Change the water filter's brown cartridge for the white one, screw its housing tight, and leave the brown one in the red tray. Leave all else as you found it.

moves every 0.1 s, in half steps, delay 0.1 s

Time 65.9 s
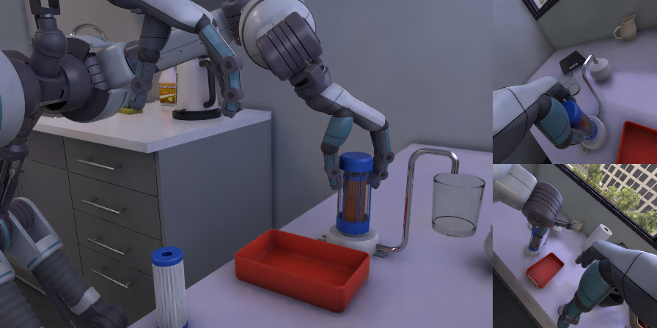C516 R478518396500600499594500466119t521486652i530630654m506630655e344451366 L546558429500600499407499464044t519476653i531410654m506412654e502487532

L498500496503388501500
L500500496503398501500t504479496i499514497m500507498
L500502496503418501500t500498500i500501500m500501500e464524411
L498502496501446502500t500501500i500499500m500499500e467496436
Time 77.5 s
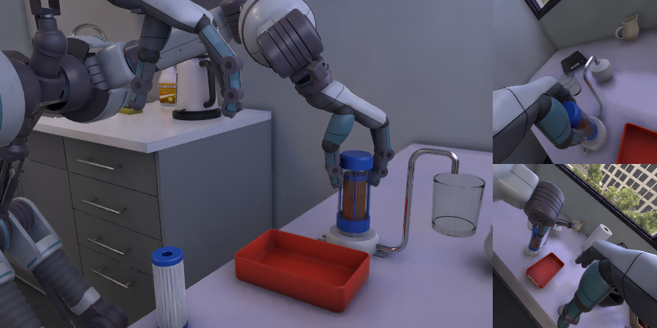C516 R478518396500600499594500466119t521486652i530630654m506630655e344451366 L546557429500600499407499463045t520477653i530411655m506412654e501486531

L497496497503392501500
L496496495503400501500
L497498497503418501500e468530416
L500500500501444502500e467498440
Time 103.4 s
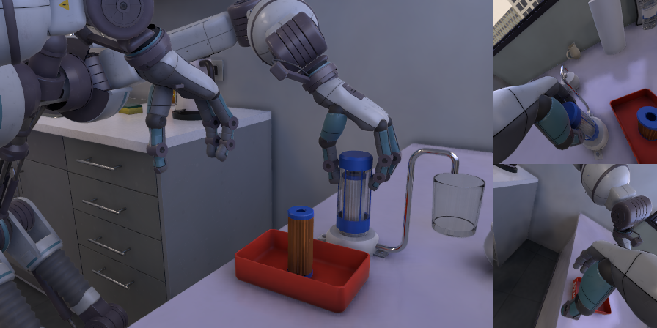C516 R476543416500600500573500569085t521505654i530611655m506611655e359492345 L546557428501600501411500546045t521478653i530412655m506413655e506489554

L499504498498578501500
L499504498499574503500
L499504498499572503500e511558511
L499504498499570503500
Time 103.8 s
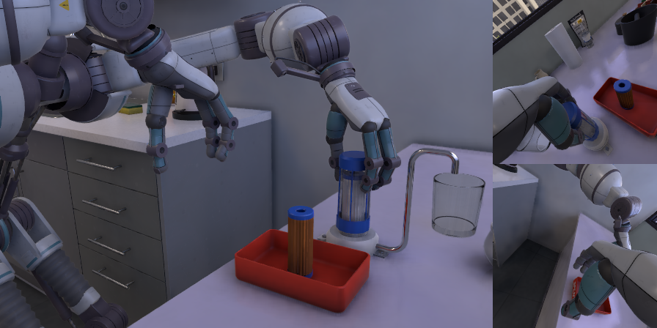C516 R476543416500600500573500569085t521505654i530611655m506611655e359492345 L546558428501600501451499587045t521478653i530412655m506413655e508500562

L499504498498572501500
L500506500498576501500
L499506498501578502500t503469493i499520495m500509497e504552446
L499506498501570502500t501488498i500508498m500504499
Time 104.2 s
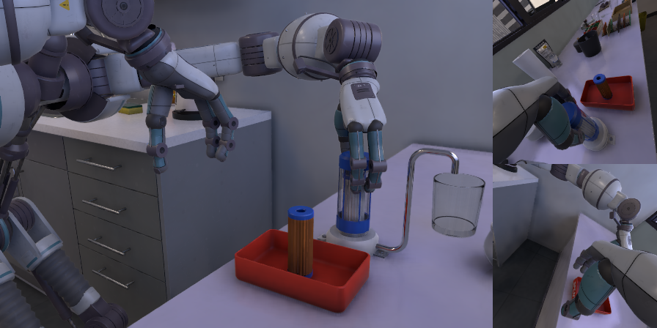C516 R476543416500600500573500569085t521505654i530611655m506611655e359492345 L545558428501600500501500600045t521478653i530412655m506413655e510512559

L497506499501556502500t500501500i500499500m500499500
L497506499500532500500
hold
L500504500502504499500t500499500i500499500m500499500
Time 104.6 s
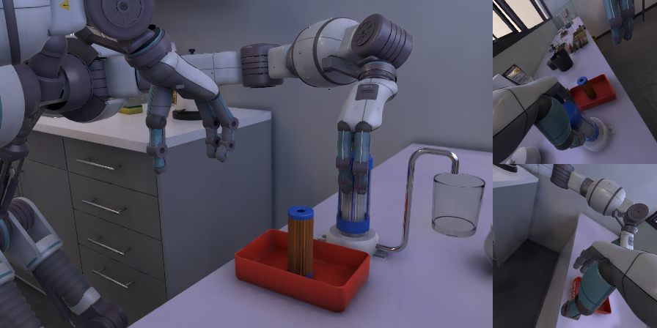C516 R476543416500600500573500569085t521505654i530611655m506611655e359492345 L545558428500600499539501592049t521481653i530410655m506412655e510518550

Lt500501500i500497500m500497500
L500502500501500502500t500504500i500493500m500491500
Lt500506500i500491500m500489499
Lt500507500i500490500m500489499
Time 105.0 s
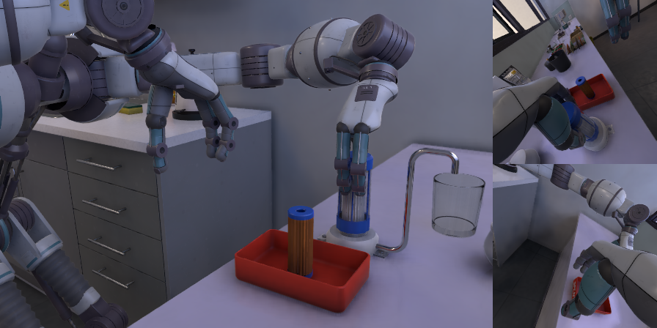C516 R476543416500600500573500569085t521505654i530611655m506611655e359492345 L545558428500600500540500591055t521482653i530407655m506408655e510518549

R500500500 L500500500500492500500i500492500m500492500
L502500499500474500500t501502500m500495500e501484528
L503500501500452500500m500498500
L501496502500434500500
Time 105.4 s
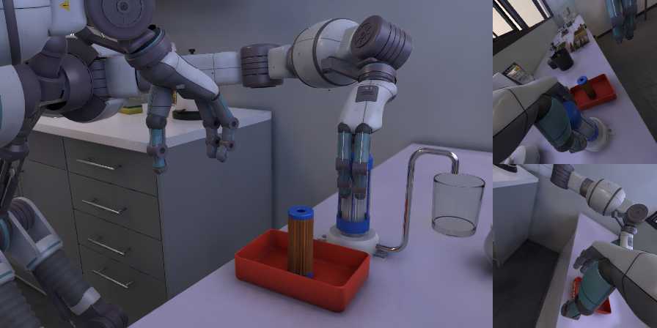C516 R476543416500600500573500569085t521505654i530611655m506611655e359492345 L545558428500600500533500594072t521489653i530396655m506396655e510517551

L499498503500426500500e496448558
L500496500499424498500
L500500500499426498500
L499498498497430499500
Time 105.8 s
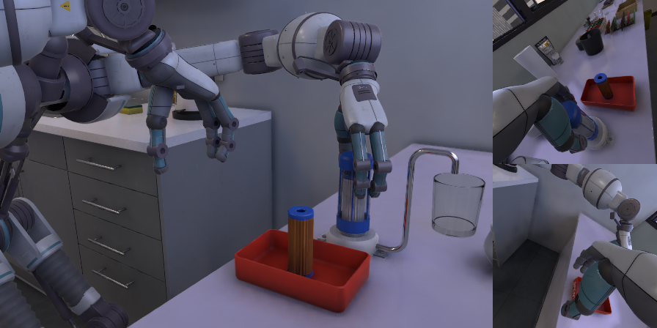C516 R476543416500600500573500569085t521505654i530611655m506611655e359492345 L546558428500600501483499599073t521489653i530396655m506396655e510507561

L498500501498430501500e487434499
L501500502500428500500
L500500500502422499500e491462471
L498504501502414499500
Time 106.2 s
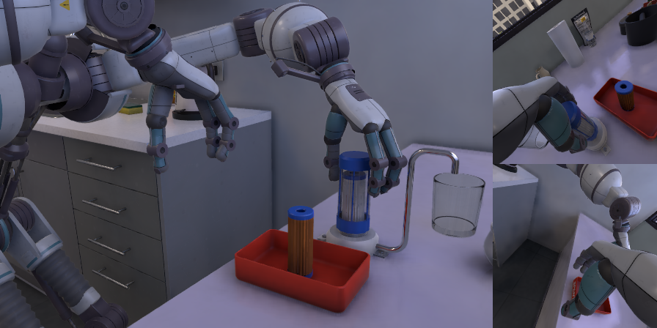C516 R476543416500600500573500569085t521505654i530611655m506611655e359492345 L546558428499600500437499577073t522489653i530395655m506396655e507494561

L497502499502406499500
L500498500502398499500
L500500500504394498500
L500502500504392498500e478486382
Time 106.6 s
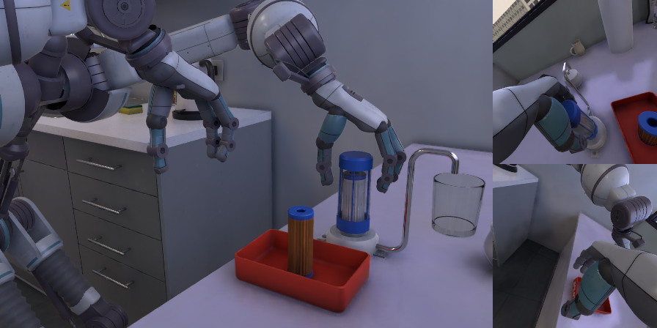C516 R476543416500600500573500569085t521505654i530611655m506611655e359492345 L546558429498600499402499522073t522489653i530395655m506396655e506490549

L499502498504390498500e469486377
L497500499504390500500e465494372
L497500499504390500500t500496500i500503500m500503500
L497500499504390500500t500494500i500505500m500505500e465530378
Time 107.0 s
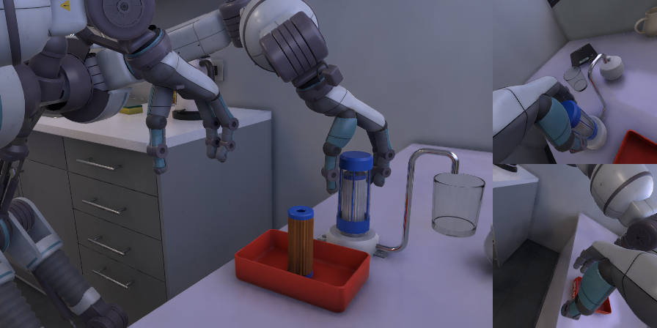C516 R476543416500600500573501569085t521505654i530611655m506611655e359492345 L546558429499600498415499447073t522489653i530395655m506396655e500488527

L497502499504398500500t500494500i500505500m500505500
L497500499504418500500t500495500i500505500m500505500e467528414
L498502501503444501500t500496500i500505500m500505500e471508440
L498500501503474501500t500497500i500505500m500505500
